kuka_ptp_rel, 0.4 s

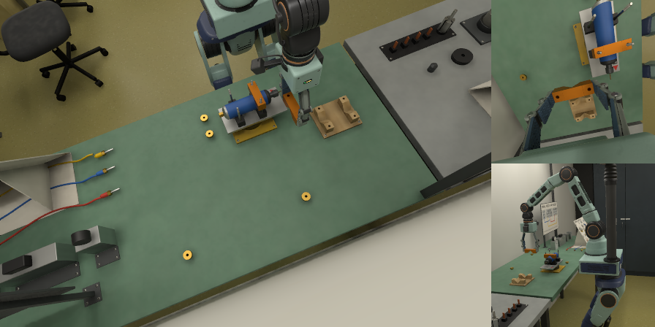R joints 5 20 4 107 -1 52 -91, 488 -16 175, 1 1 -100, -100 0 -1, 85. Torso joints 388. Base. Camera 832 -214 789, -37 4 -93, 36 93 -11

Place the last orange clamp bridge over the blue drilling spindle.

PTP_REL {A1 9.34, A2 -8.78, A3 -2.95, A4 9.82, A5 1.39, A6 -1.06, A7 -12.93}
GRIP(75.7)
